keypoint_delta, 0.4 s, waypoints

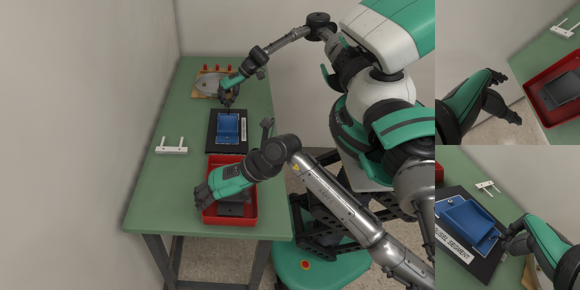R 30 624 866, -9 99 -5, -98 -10 -16, 0, tips 15 38 124, 23 53 126, 5 54 125, -10 43 56, -22 42 51. L 8 527 344, 0 100 0, 100 0 -8, 96, tips 15 10 124, 21 -102 125, 4 -104 125, -12 -104 121, -28 -102 104. Base. Camera 695, -1 71 71, 100 2 0

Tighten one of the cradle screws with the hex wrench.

R520499487495501503501501532t502516494i498490496m501493496r500500499l500500501 L499500501502498499502500499t500501500i500499500m500501500r500500500l500498500 B500500500
